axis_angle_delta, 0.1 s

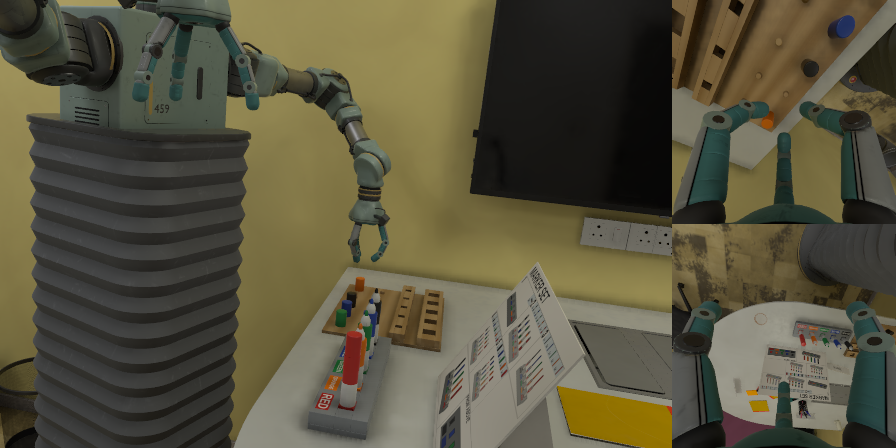R 377 -241 517, 0 0 -100, 0 100 0, 142, tips 0 -82 147, 71 41 147, -71 41 147. L 268 504 130, 0 0 -100, -7 -100 0, 41, tips 0 29 146, 24 -14 146, -25 -14 146. Base. Camera 957 -818 534, -50 84 -21, 85 52 9

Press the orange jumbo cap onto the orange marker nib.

right position: 0.0 0.0 0.0
left position: -2.6 4.8 -2.2; rotation: 0.97 0.20 0.12 0.3; thumb: 0.0 -0.1 0.0; index: 0.1 0.0 0.0; middle: -0.1 0.0 0.0
base: 0.0 0.0 0.0
